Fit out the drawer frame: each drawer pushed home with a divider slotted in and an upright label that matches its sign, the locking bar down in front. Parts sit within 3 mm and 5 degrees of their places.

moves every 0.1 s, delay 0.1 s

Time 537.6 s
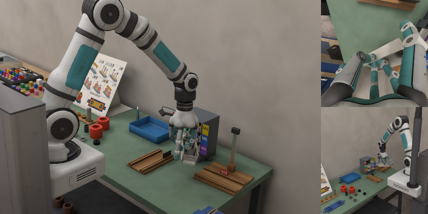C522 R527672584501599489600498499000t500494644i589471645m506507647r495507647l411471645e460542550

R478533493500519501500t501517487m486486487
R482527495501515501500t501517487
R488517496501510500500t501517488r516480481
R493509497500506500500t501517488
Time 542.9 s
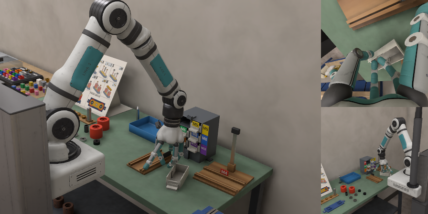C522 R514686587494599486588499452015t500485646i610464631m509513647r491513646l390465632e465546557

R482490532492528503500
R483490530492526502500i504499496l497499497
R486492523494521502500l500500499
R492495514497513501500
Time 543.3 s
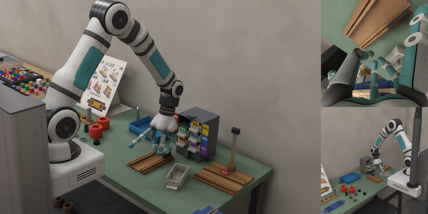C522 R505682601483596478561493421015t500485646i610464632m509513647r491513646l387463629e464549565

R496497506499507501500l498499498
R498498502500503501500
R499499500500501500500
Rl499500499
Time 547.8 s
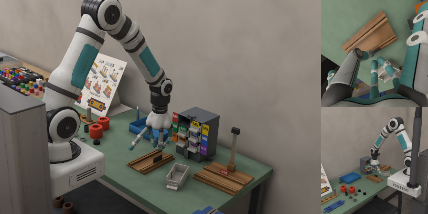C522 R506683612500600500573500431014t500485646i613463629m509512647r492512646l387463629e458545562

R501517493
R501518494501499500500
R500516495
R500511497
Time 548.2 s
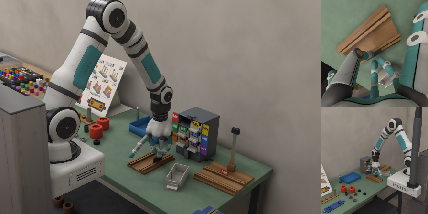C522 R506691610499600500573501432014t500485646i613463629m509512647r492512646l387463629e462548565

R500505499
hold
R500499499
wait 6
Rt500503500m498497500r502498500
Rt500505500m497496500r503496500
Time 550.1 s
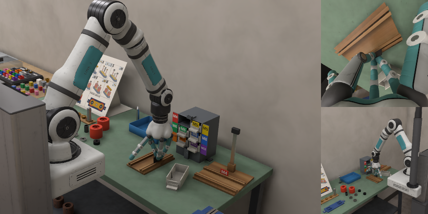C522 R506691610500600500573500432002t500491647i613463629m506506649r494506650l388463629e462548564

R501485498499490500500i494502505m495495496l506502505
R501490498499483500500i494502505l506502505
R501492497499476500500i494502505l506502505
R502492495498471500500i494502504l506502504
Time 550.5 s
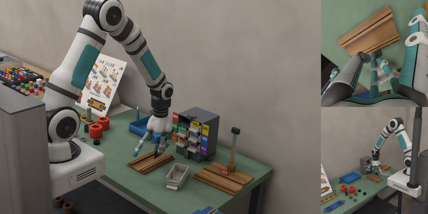C522 R507685609500600499585500448001t500492646i604466637m506507648r494507648l396466637e459545561

R503493493497469500500t500504498i498501502l503501502
R504494491498469500500
R505494490498469500500i498501501l503501502
R506495488498468499500i499500500
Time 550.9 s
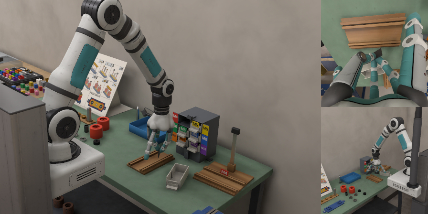C522 R508682607501600496599499487001t500492646i601467639m506507648r494507648l400468640e458545560

R507496487498468499500
R508497486498468499500i497501501
R508498484498469498500i496501503
R510498481498469498500i495502503m495494496
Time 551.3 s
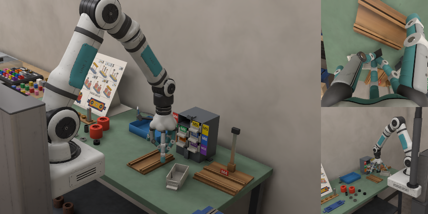C522 R511681602505600495594498535001t500492646i599468640m506507648r494507648l403469642e458543558

R512499480498468498500
R514502477498468499500i499500500
R517504475499470499500i499500500
R519504473499472498500
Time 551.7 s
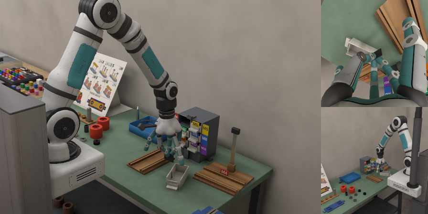C522 R518681592510599496562497578001t500492646i594469643m506507648r494507648l403469642e459542553

R516504477499478498500
R510503484499486499500
R505501491500493499500
R502500495500497499500
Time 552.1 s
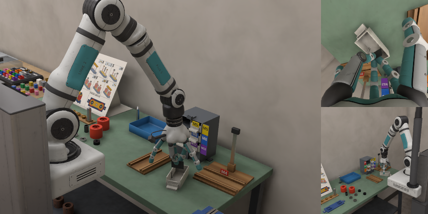C522 R525683584513599498537497593001t500492646i593470643m506507648r494507648l403469642e461543550

R501500497500498500500
R500500499500499500500
R500499499
hold
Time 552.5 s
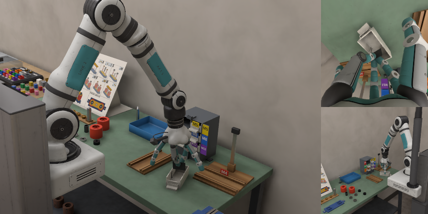C522 R525683583513599499535497594001t500492646i593470643m506507648r494507648l403469642e461543550

hold
hold
R499500500501499498500t500508496i501500499m493491494r507493494
R498501500501498497500t500512492i501500500m490487490r509489491
R497503500501498497500t500513491i499501501m489487489r510489490l501500501
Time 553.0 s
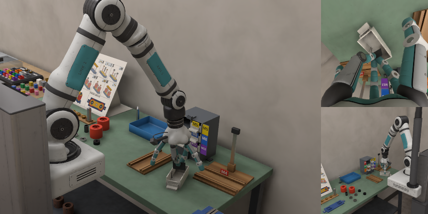C522 R525684583515599500534495594001t500493646i593470643m506506648r494507647l403469642e461542550

R498504500501499498500i497501502m489486489r510488490l502501501
R499504499i496501502l501500500
R499504499t500513493l500500499
R498502499r510489491l502501501
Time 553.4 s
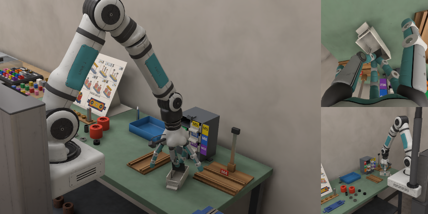C522 R525685584517599501533494594000t500493645i591470644m506506647r494506647l405469643e461543551

R497500500501500501500t500513492m490487490l504501502
R498499500501500502500i499500500l505502502
R499499499501500503500
R499500499502500503500l503501501
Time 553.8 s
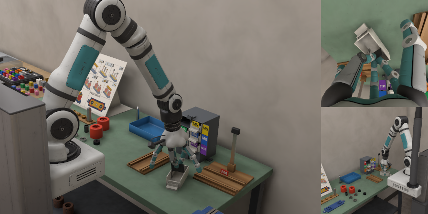C522 R524686584515599501533493594000t500493646i590471645m506506647r494507647l408470644e462543551

R499501499502500502500
R499501499501500502500
R500501499500500502500
R500502499501500503500
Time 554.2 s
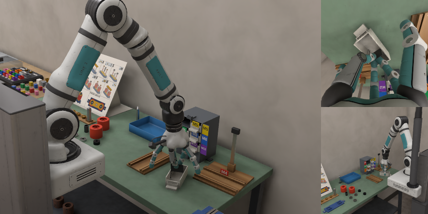C522 R523687584511599503533493594000t500493646i589471645m506506647r494507647l411471645e463544551

R501503499502500504500
R501505498
R500507499
R500509499500500501500
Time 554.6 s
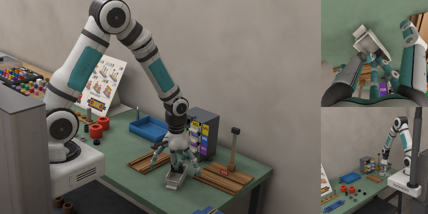C522 R524688584507600505533493594000t500493646i589471645m506506647r494507647l411471645e465545551

R500511499
R500510499501500501500
R500507499
R500504499
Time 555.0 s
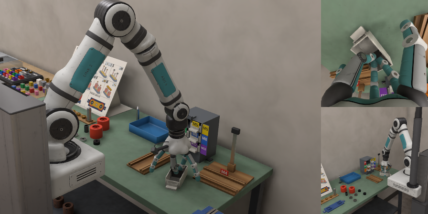C522 R524693584506600505533493594000t500493646i589471645m506506647r494507647l411471645e469547552

hold
R499499499
Rm489486489r511488490
hold
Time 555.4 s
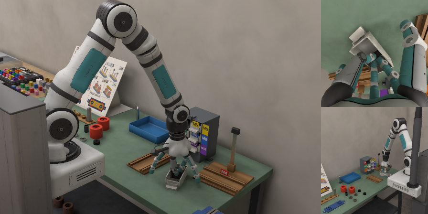C522 R524694584506600505534493594000t500493646i589471645m506506647r494507647l411471645e470548553

hold
Rt500506496m494493495r506494495
Rt500501500m500499500r500499500
Rt500499500m500501500r500501500
hold
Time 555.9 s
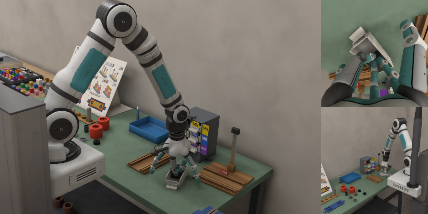C522 R524694584506600505534493594002t500492646i589471645m506507648r493508648l411471645e470548553

Rt500499499m500500499r500500499
Ri502500499m501501499r500501499l498499499
Rt500497499m502503499r498502499
Rt500496500
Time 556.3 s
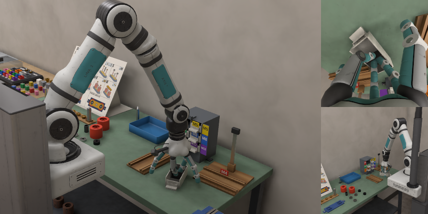C522 R524694584506600505534493594005t500491646i590471644m507508647r492509647l410471644e470548553

Rt500498500i504498498r499502500l496499498
Rt500499501i511496494m500501500r500501500l487496493
Ri513496492l484495490
Ri513496491m499500500r501500500l486495490
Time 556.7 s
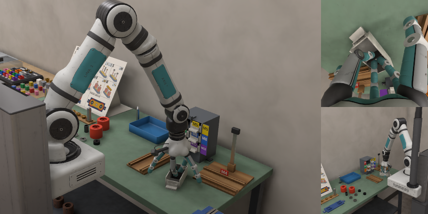C522 R524694584506600505534493594010t500488646i600467639m508511647r491510647l398467638e470548553

R500496499i511497492l490497492
R500492499
R503488499i505498495l496499497
R509486500500502500500i503499497l498499498
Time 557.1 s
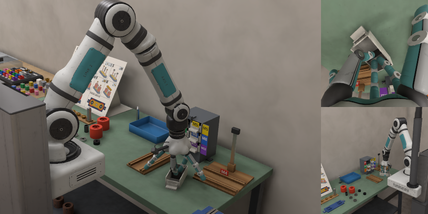C522 R525691584506600505534493594010t500488646i610464631m508511647r492510647l388464630e468546552

R519487500501504500500
R531491500501507501500
R540494501501509501500t500499500l499500499
R545495502502509500500
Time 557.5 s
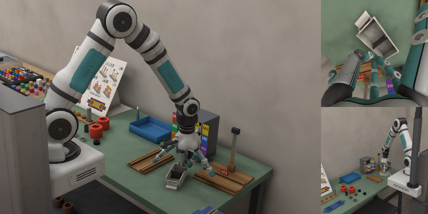C522 R535687585505600506541493591010t500488646i612464629m508511647r492510647l388463630e470547551

R547495501502510500500
R547495501501510500500
R544495501501509500500
R539495501502508499500
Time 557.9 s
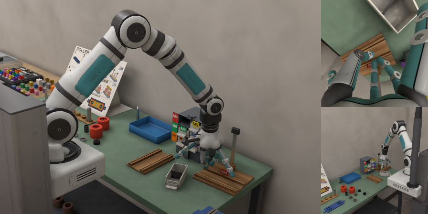C522 R558685586505600507555491583010t500487646i612464629m508511647r492510647l387464629e483557552

R530495500501507499500
R518496500
R509498500501502499500
R504499500
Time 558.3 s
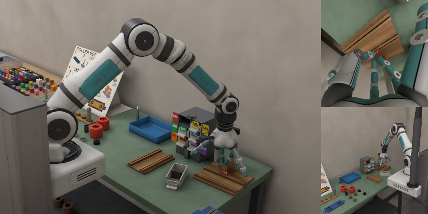C522 R567684587506600508560490579010t500487646i612464629m508511647r492510647l387464629e487561553

hold
R500499500500500500500
hold
hold
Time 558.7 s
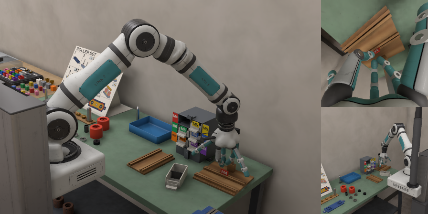C522 R568684587506599508561489578010t500487646i612464629m508511647r492510647l387464629e487561552

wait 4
R498499500
hold
hold
R499499499
hold
R500500499t500498500m501502500r499502500
R501504501
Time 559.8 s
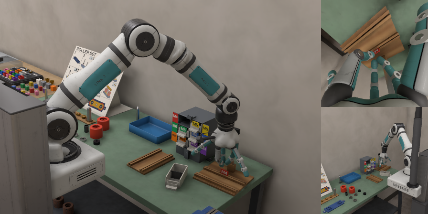C522 R568684587506599508561489578010t500487646i612464629m508511647r492510647l387464629e487561553

R503509503t500499500m501501500
R504514504
R504516503
R502514502
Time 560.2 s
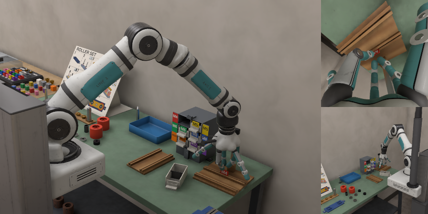C522 R569689589506599508561490578014t500485646i612464629m509512647r491512647l387464629e490564554

R501510501
R500505500
R499501500499500500500
hold
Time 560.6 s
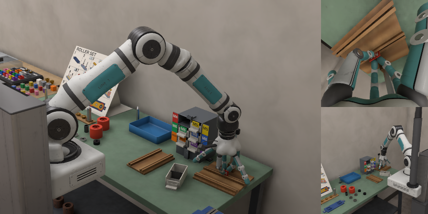C522 R570693589506599508561490578014t500485646i612464629m509512647r491512647l387464629e492567555

R499499499500500500500
R499499499
Rt500501500m499498500r501498500
Rt500505500m497496500r503496500
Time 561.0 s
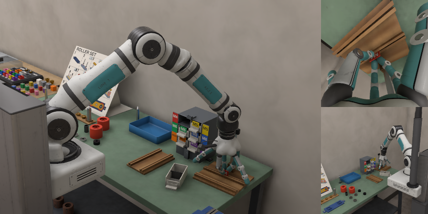C522 R570693589506599508561490578014t500485646i612464629m509512647r491512647l387464629e492567555

Rr503496500
Rt500505500m496495499r504495499
Rt500505500m496495501r504495500
Rt500505500m495494502r505494502
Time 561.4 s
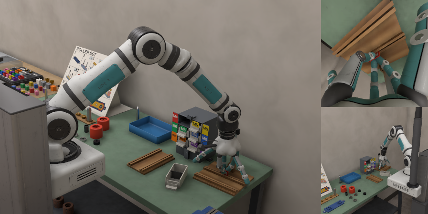C522 R570693589506599508561490578004t500491647i612464629m507508647r493508647l387464629e492567555

Rt500501499
Rt500504497i497501503m495495494r504495494l503501503
R499499500t500505496i495501504m495495492r505495492l506502505
R499494500i494502505l506502505
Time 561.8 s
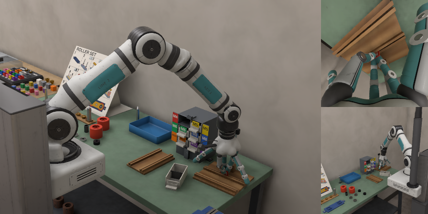C522 R570693589506599508561490578001t500491647i611464630m506506650r494506650l388464630e492567555

R499487499t500505497i494502505l506502505
R496481498500499500500i494502505l506502505
R491478497499498499500i494502504l506502505
R479478493498496499500i494502504l506502504
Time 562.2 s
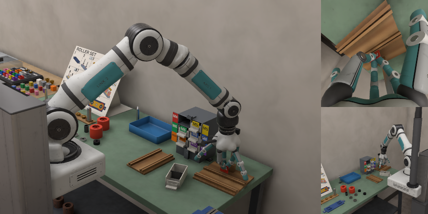C522 R569688589506600508560490579002t500493646i604466636m506507647r494507647l396466637e490564554

R467480489497493499500i494502504l506502504
R459486486497492498500i494502504
R454492484497492498500i494502503l505501503
R452497483497493499500i496501502
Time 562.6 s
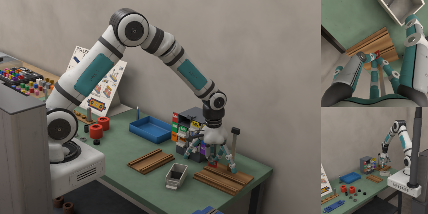C522 R552680582509599504550492586002t500493646i596469642m506507647r494507647l403469641e476550550

R452501482497494499500
R452503482497493499500
R453504483497493499500
R457505485497493498500l501501500
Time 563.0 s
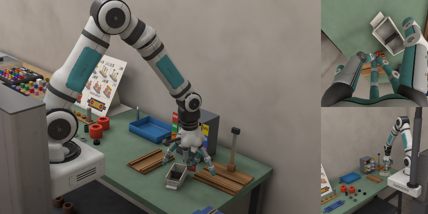C522 R531682574511599501541494591002t500493646i594469643m506507647r494507647l405469643e463542546

R463506488497493498500
R474506492498495499500
R486504495498497500500
R494502497
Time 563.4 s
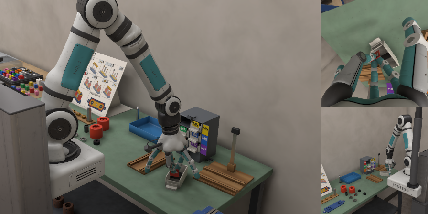C522 R520684570514599498534497594002t500493646i594469643m506507647r494507647l406470643e457540544

R497500498
R498500499500500500500
hold
hold
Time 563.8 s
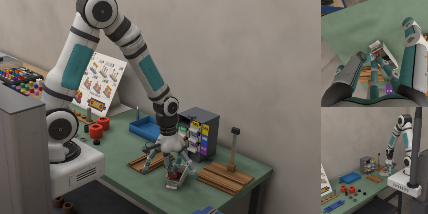C522 R519684570514599498533497594002t500493646i594469643m506507647r494507647l406470643e457540544

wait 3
R500501499501499499500t500505497m494494496r505494496
R500504498502498498500t500510494i501500500m492490493r508491493
R500505498503498499500t500513492i499501501m490488491r510488491l501500501
R500505499503498499500i497501502l503501502
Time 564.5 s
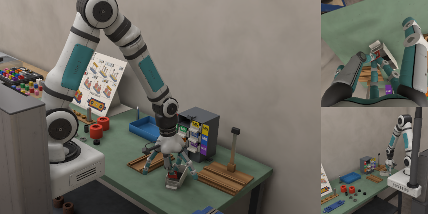C522 R519686570515599500532495595001t500493645i594469642m506507647r494507647l406470643e458540544

R500507499i496501502
R499509499l503501501
R500507501i498501501m490488490
R501504503
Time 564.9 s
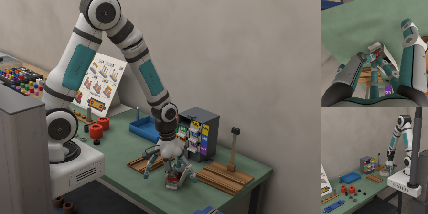C522 R519689570516599502530493595000t500494645i591470644m506507647r494507647l410471645e460541545

R501503503
R500503501
R498502500
R497500500501500501500
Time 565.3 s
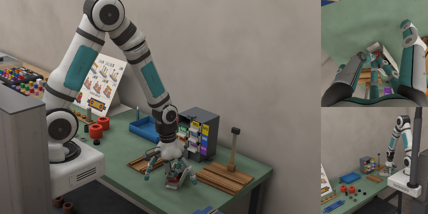C522 R519691571516599502530493595000t500494645i590471645m506507647r494507647l410471644e462542546

R499501499502500505500
R502502498503500508500
R503504497503500508500
R503505497503500506500
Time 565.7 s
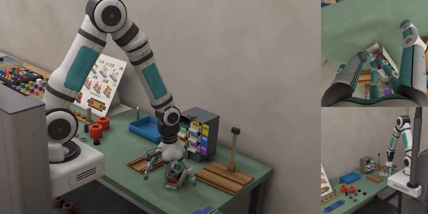C522 R519692571509599504531493595000t500494645i590471645m506507647r494507647l410471644e464543546

R501503498502500504500
R500500499t500511493i499500500r510488490l501500501
hold
hold
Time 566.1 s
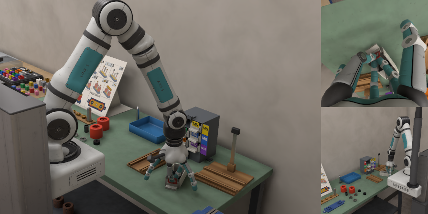C522 R520693570502600507531493595000t500494645i589471645m506507647r494507647l410471645e467545546

Rt500506497m495494496r505494496
Rt500501500m499500500r500500501l499500499
Rt500499500m500501500r500501500
Rm500500499r500501499
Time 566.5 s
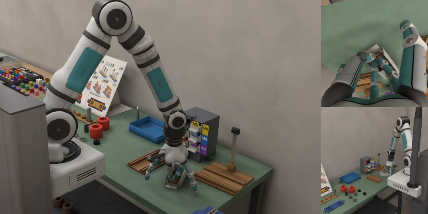C522 R520693570503600507531492595003t500492646i589471645m507508648r493508648l411471645e467544546

Rt500499499m500500499r500500499
Rm500501499r500501499
Rt500496500m502503500r498503500
Rt500496500m502503500
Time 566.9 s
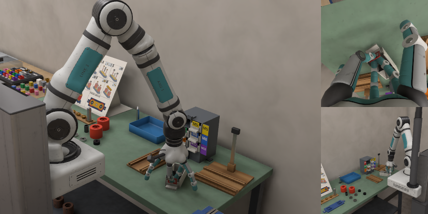C522 R520693570503600507531493595006t500490646i589471645m508509647r492509647l410471644e467545546

Ri506498497l495498498
Ri515495492r500501500l489496494
Rt500499501i516495491m500501500l487496492
Rt500499501i513496491l487496491
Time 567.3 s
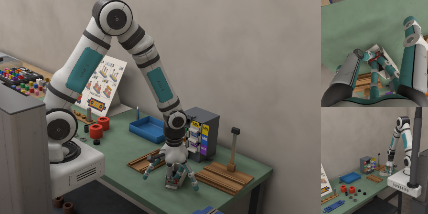C522 R520693570503600507531493595012t500487646i602467638m509511647r491511647l401468640e467545546

R499501499499500500500t500499501i508497493l489496492
R500506500497500501500i506498494l492497494
R500509501496500501500i508497493l495498495
R500510501496500501500
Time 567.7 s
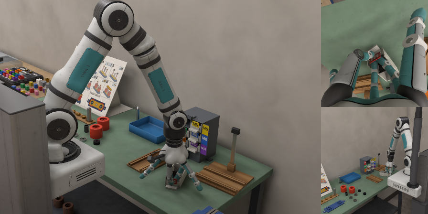C522 R520695571502600504531496595013t500486647i607465634m509512647r491511647l389464631e469545547

R500508500497500501500r499500500
R499505500498500501500i503499497r497501500l498500499
hold
Ri501500499m504501501r495502501
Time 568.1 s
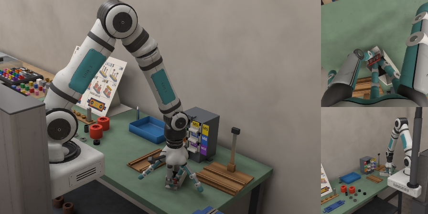C522 R520697571501600501531499595009t500486647i612463630m506511646r495510646l387463629e471547549

Rm505501501r494502502
Rt500504500m501497501r498498502
Rt500506500m500496501r499497501
Rt500501499m499496500r501496500
Rm497493501r503494501
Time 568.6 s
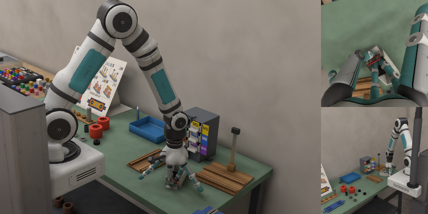C522 R520697571501600501531499595008t500487648i611464631m506510648r494510647l387464629e471547549

Rm496493501r502496500
Rt500509496i501500499m496494495r504495495
Rt500518490i499500501m490487487r509488488l503501503
Rt500526483i496501503m486481480r514482482l506502505
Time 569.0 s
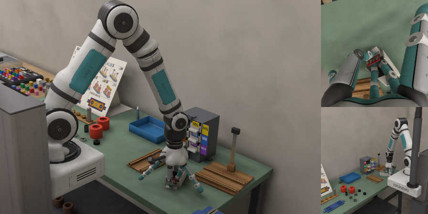C522 R520698571501600500531500595006t500486647i611464631m506508650r493508649l387464629e471548549

R500497499t500526482i494502505m486479480r514480482l508502506
R499492499i494502505m487480482l506502505
R498484503500502501500i494502505l506502505
R497477510499505501500i494502505r513480484l506502504
